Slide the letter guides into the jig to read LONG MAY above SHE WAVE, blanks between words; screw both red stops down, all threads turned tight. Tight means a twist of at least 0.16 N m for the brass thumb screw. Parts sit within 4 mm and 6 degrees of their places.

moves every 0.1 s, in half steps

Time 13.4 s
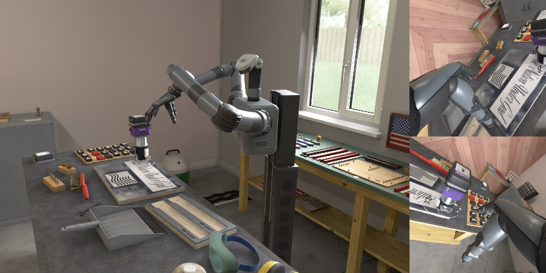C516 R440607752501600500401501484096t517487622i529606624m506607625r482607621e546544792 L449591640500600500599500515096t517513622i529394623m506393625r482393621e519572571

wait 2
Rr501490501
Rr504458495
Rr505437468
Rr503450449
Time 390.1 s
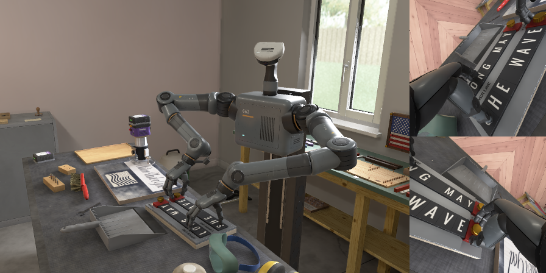C516 R472658591500600501418501443034t516521623i526572625m506572625r487540566e451576676 L500660535498600499599502516096t517508622i529394623m506393624r482393621e610590521

R498500499499396497500
R497502501501396498500
R497502501498398499500e518460548 Lt500499500
R497500501499402497500 Lm500501502
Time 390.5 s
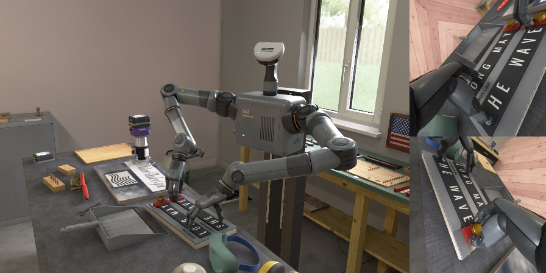C516 R472658591500600501471501404034t516521623i526572625m506572625r487540566e455568690 L500660535498600499599502516096t518508622i529394623m506393624r482393621e610590521

R496498499499418497500
R495498497498442499500
R496500495498466499500
R495502497500486500500
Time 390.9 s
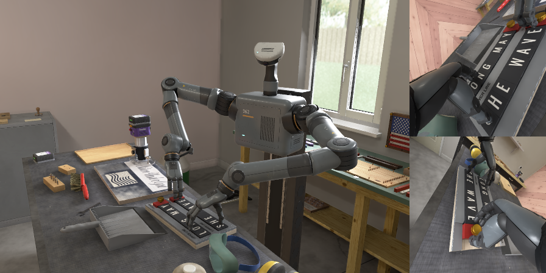C516 R472658591500600500516500401034t516521623i526572625m506572625r487540566e456560688 L500659535498600499599503516096t518508622i529394623m506393625r482393621e610590522

Lm500501500
R498500499
hold
hold
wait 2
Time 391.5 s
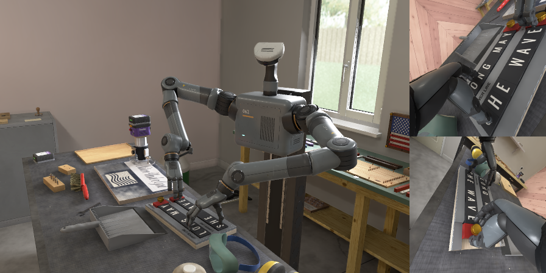C516 R471658591500600500518500402034t516521623i526572625m506572625r487540566e456560688 L500660535498600499599502516096t517508622i529394623m506393625r482393621e610590521

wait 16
Rt500505500i500495500m500494500
Rt500510500i499490500
Rt500504500i500495500m500494500
Rt500504500i500495500m500494500
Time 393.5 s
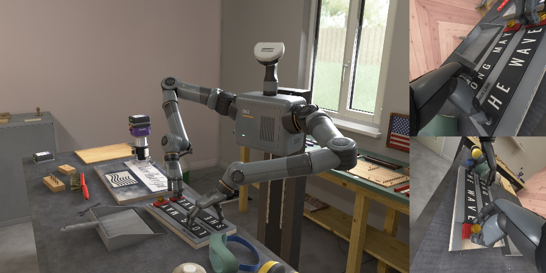C516 R472658591500600500518500402022t516527624i525566625m506566625r487540566e456560688 L500660535498600499599502516096t517508622i529394623m506393625r482393621e610590521

Rt501500500i500498500m500499500
Rt501505499i500496499m500498499r500500499
Rt501509498i500495499m500497498r500500497
Rm500496498
R498502499501508498500t501509498i499494498m500495498r500500497
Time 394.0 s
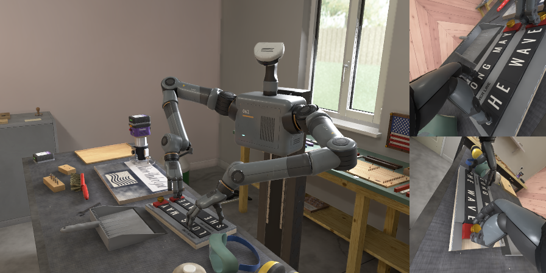C516 R472658591500600500518500402019t517529623i525565625m506565624r487540564e456560688 L500660535498600499599502516096t518508622i529394623m506393625r482393621e610590521

R499502497501526498500i499493498r500500497
R501504498500550500500t501509498r500500497
R501504498500576500500t502511497r500500497e497544515
R499502497500592500500t503512497m500494498r500500497
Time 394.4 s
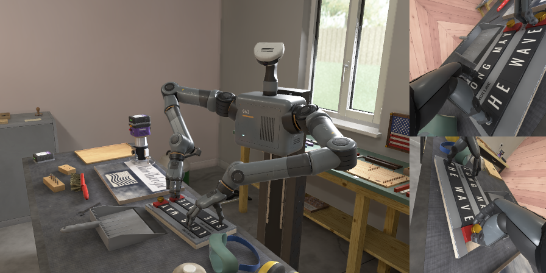C516 R472658591501600501475501403019t515529623i525564625m506565624r487540560e456566691 L500660535498600499599502516096t517508622i529394623m506393625r482393621e610590521

R498502496499604502500t504512497i499493498m500493498
R498502496499604502500r500501498e479542445 Lt501499501
R497502498500580500500
R497502498500552500500 Lt501499500
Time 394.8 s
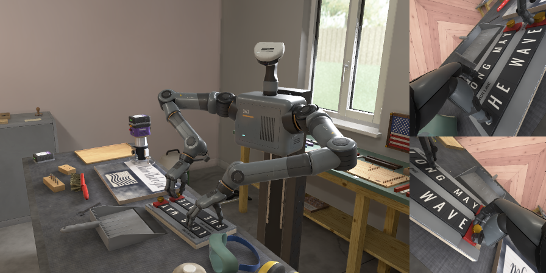C516 R472658590501600500422501438018t513529623i525562624m506565625r487541558e452575682 L500660535498600499599502516096t518508623i529394623m506393625r482393621e610590521

R497502501502526501500t506513497r500501499
R497502501502510501500
hold
Rt508513497m500492497r500501499
hold
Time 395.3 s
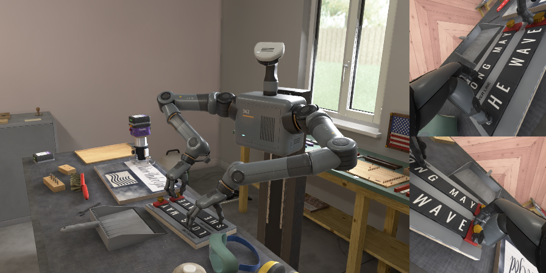C516 R472658590501600500417501444018t513529623i525562624m506565625r487542556e452576679 L500660535498600499599502516096t518508622i529394623m506393624r482393621e610590522

hold
Lt500499501m500502501
Rt506510498i500496499m500494498
R496502502500498500500t502504499i500499499m500498499
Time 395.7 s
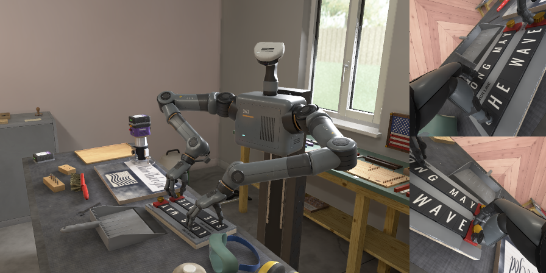C516 R472658590501600500418501443018t514529623i525562624m506565625r486543556e452576679 L500660535498600499599502516096t518508623i529394623m506393625r482393621e610590522

R493502503t499500500i500501500m500501500 Lt500499500
R493502503501494498500t500499500i500501500m500501500
R494502501501488498500t500498500i500501500m500502500
R496502502500476500500t500498500i500502500m500503500
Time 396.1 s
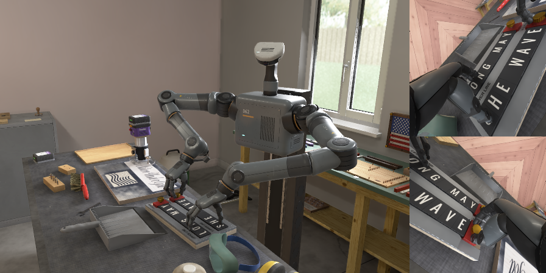C516 R471658590501600500420501440022t515527624i525564625m506567625r486543556e452575681 L500660535498600499599502516096t518508623i529394623m506393625r482393621e610590521

R497502501500462500500t500496500i501506500m500505500r500500501e507478529
R497502501500444500500t501493500i501510500m500506500r500499505 Lt499500500
R497500501500430500500t502495500r500498508
R497500501500448500500i500504500r500498507
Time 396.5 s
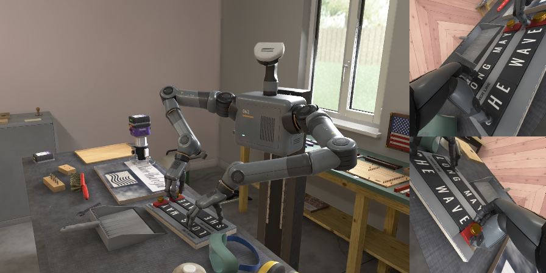C516 R471658591500600500453500412037t516520624i526574625m506573625r487541562e454571689 L500660535498600499599502516096t517508623i529394623m506393625r482393621e610590521

Rr500499505
Ri500499500
Rr500500502
hold
hold
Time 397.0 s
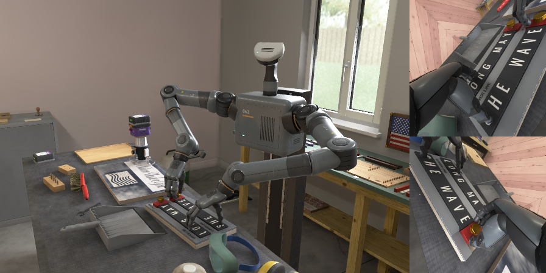C516 R471658591500600500456500410037t516520623i526574624m506574625r487540566e455570690 L500660535498600499599502516096t517508623i529394623m506393625r482393621e610590521

hold
Lt500500499
hold
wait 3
Rt501505500i500496500m500494500 Lt501500501
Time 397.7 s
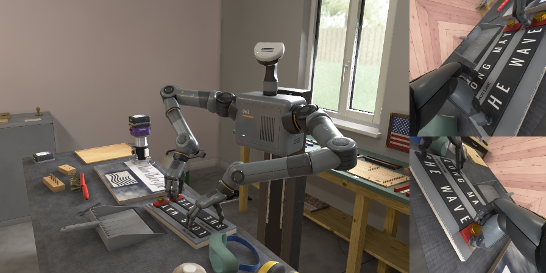C516 R471658591500600500456500410037t516520623i526574624m506574625r487540566e455570690 L500660535498600499599502516096t517509621i529394623m506393625r482393621e610590521

hold
Ri500496500m500494500
Rt500504500i500496500m500494500
Ri500496500m500494500
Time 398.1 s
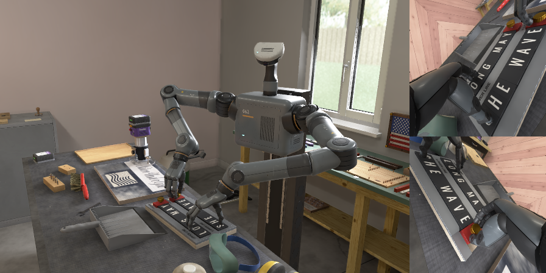C516 R471658591500600500456500410026t517525624i525568625m506566625r487540566e455570690 L500660535498600499599502516096t518509622i529394623m506393625r482393621e610590521

Rt500504500i500496500m500494499
Rt500504500i500495500m500494499 Lm500501501
Rt500500499i500499500m500498499
Rt501513496i500494498m500493497r500500499
Rt503528490i499488496m500487494r500500497
Rt505538483i499482493m500481490
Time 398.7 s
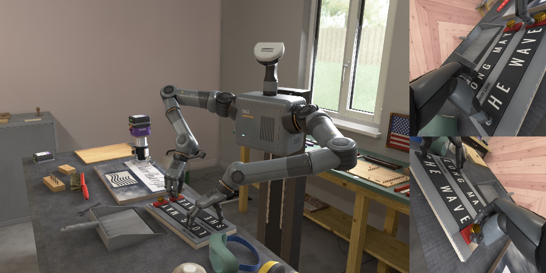C516 R471658591500600500456500410018t517529623i525565624m506562625r487540565e455570690 L500660535498600499599502516096t518509622i529394623m506393625r482393621e610590521

Rt505536484r500500497 Lt500499500
R499500497t504536484i498481493m500481491r500500497
R502500497500502500500r500500497
R503502495501504498500r500500497
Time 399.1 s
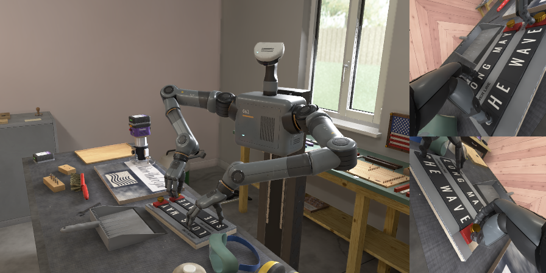C516 R471658591500600500455500410016t517530623i525564624m506561625r487540561e455570690 L500660535498600499599502516096t518508622i529394623m506393625r482393621e610590521

R502502497501506498500
R502502497500512500500t506536483m500481490r500501497
R502502497500524500500
R502502497501534498500 Lm500501500
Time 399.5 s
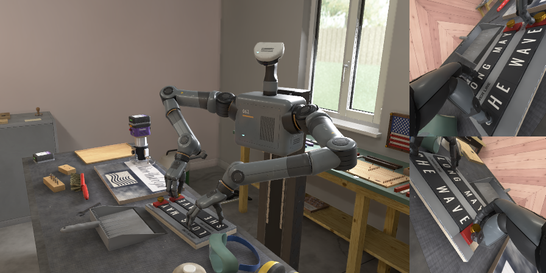C516 R471658591500600500449500414016t515530623i525564624m506561625r487541558e454571689 L500660535498600499599502516096t518508622i529394623m506393625r482393621e610590521

R502502497501540498500r500501499
R501502498500546500500e489514466
R499502497500548500500
R498500499500548500500t512536483m500479489r500501499 Lm500501501
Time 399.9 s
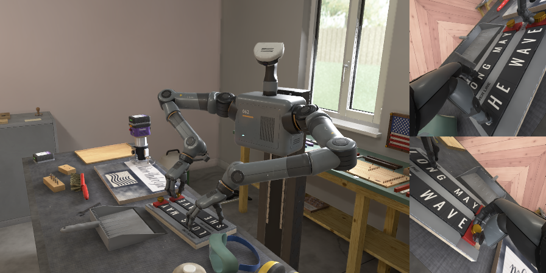C516 R472658590501600500423500436016t510530622i525562624m506562625r487542557e452575682 L500660535498600499599502516096t518508622i529394623m506393624r482393621e610590521

R500500500500550500500
R500502500500546500500t515536483
R500500500503538499500e496510459
R500500500503528499500 Lm500501502
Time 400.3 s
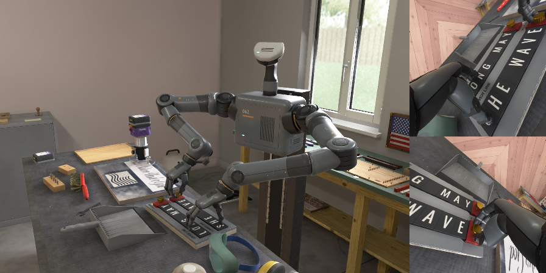C516 R471658590501600500407501463015t510530622i525562624m506563625r486543556e451578674 L500660535498600499599502516096t518508622i529394623m506393624r482393621e610590522

Rt516536483
hold
Rt518537483 Lm500500501
hold
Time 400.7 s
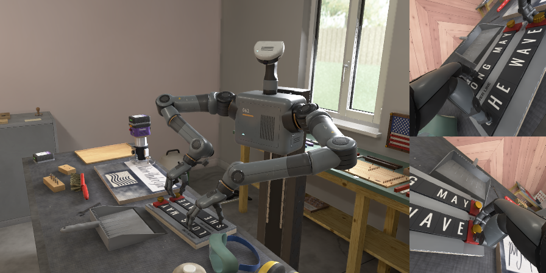C516 R471658590500600500405500467016t510530622i525562624m506562625r486543556e451579672 L500660535498600499599503516096t518508622i529394623m506393625r482393621e610589522

hold
Rt513528489i499487495m500484492
Rt505510498i500495499m500494498
Rt500499500i500501500m500501500
Rt500499500i500501500
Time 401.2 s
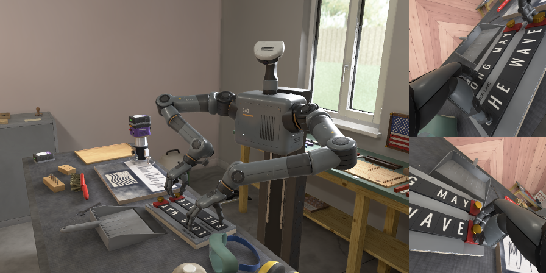C516 R472658590500600500405500468019t510529623i525564624m506565625r486543556e451579672 L500660535498600499599503516096t518508622i529394623m506393625r482393621e610589522

Rt501498500i500501500m500501500
Rt501498500i500501500m500501500
Rt502494500i500505500m500505499r500499502 Lm500499500
Rt503490501i501513500m500511499r500499505
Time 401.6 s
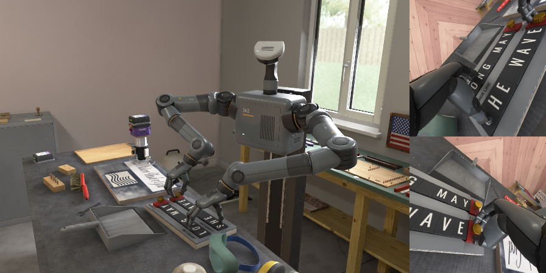C516 R472658591501600500405501468025t511526623i525567625m506567625r486543557e451579672 L500660535498600499599503516096t518508622i529394623m506393625r482393621e610589522

Rt504491501i501514500r500499505
Rt504495501i501507500m500506500r500499505 Lt500499500
Rt503498500i500499500m500501500r500499505
Rr500499504
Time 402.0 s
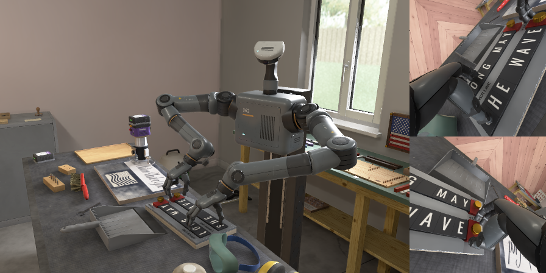C516 R472658591501600500405501468043t516518624i526577625m506577625r487541564e451579672 L500660535498600499599502516096t517508622i529394623m506393625r482393621e610589522

Rr500499503
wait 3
Lm500501500
hold
Re503522507
Re505542518
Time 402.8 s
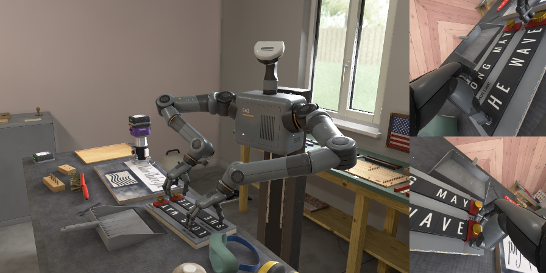C516 R472658591500600500405501468042t516517623i526576625m506576625r487540566e451580673 L500660535498600499599502516096t517508622i529394623m506393624r482393621e610589522

Re507550522
R498502499e509550518
Re512554522
Re514556522 Lm500501502
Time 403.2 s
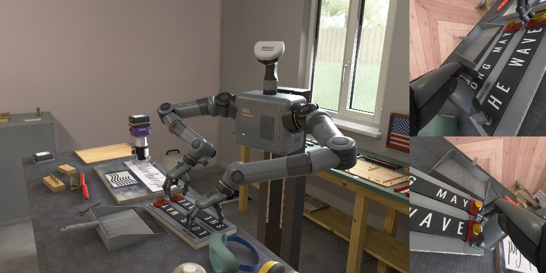C516 R472658591501600500405501468042t516517623i526576625m506576625r487540566e453591677 L500660535498600499599502516096t517508622i529394623m506393624r482393621e610589522

Re517554518
R498504499e516546516
R498504499e509526508
L501514498
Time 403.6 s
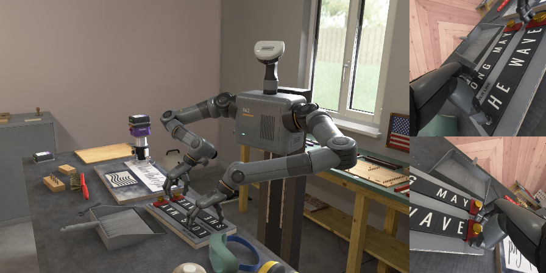C516 R472658591501600500405501468042t516517623i526576625m506576625r487540566e456600680 L500660535498600499599502516096t517508622i529394623m506393625r482393621e610589522

hold
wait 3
Lm500501500
R498496499
R497484498
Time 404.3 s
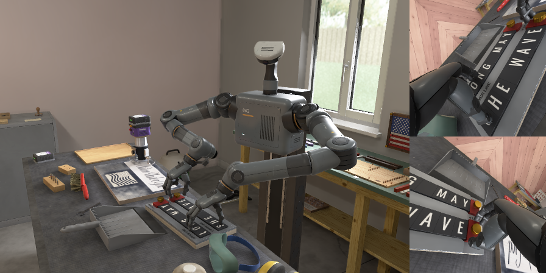C516 R472658591501600500405501468042t516517623i526576625m506576625r487540566e456600680 L500660535498600499599502516096t517508622i529394623m506393624r482393621e610590522

R497472498
R499466497 Lm500500501
R499468497
R495474497500496500500
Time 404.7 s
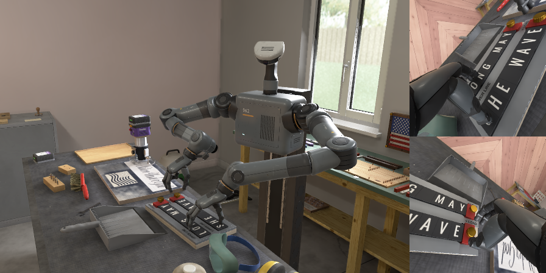C516 R472650590500600500405500468042t516517623i526576625m506576625r487540566e455598680 L500660535498600499599502516096t517508622i529394623m506393624r482393621e610590522

R490482493500482500500
R482488488500460500500
R477494484501438498500
R474498481501418498500e505434558
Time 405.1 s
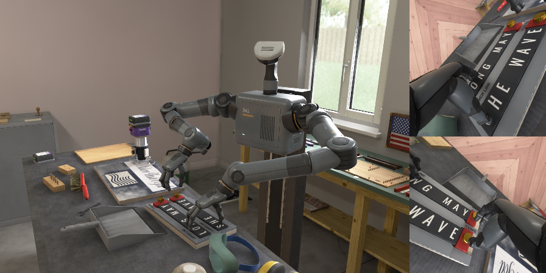C516 R468648588501600501422501438042t516517623i526576625m506576625r487540566e455591687 L500660535498600499599502516096t517508622i529394623m506393624r482393621e610590522

R474500481498406499500e508428556
R475502483498402499500
R480502487498406499500
R482500488498416499500e500442500 Le497504501
